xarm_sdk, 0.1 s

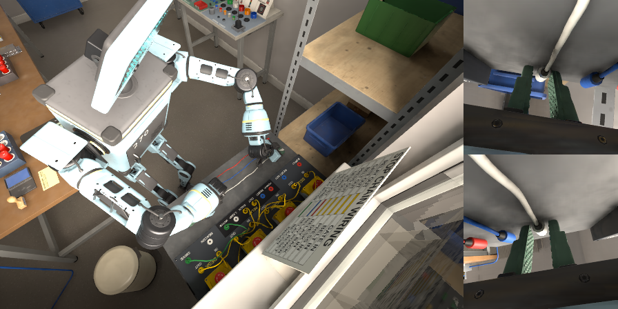R 370 -205 15, -32 -70 -64, 91 -41 0, 20. L 607 316 15, 41 64 -65, -84 54 1, 20. Base. Camera 645 -311 983, -23 44 -87, 90 44 -1
right.set_servo_cartesian([369.8, -204.6, 15.3, -179.9, 50.4, 66.0])
right.set_gripper_position(158)
left.set_servo_cartesian([606.5, 316.1, 15.5, 179.4, 49.7, -123.0])
left.set_gripper_position(156)
base.move(0.0, 0.0, 0.0)

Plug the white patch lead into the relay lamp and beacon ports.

right.set_servo_cartesian([369.1, -205.3, 13.3, -179.9, 50.4, 65.9])
right.set_gripper_position(3)
left.set_servo_cartesian([606.5, 316.1, 14.5, 179.4, 49.6, -123.0])
left.set_gripper_position(3)
base.move(0.1, 0.0, 0.0)
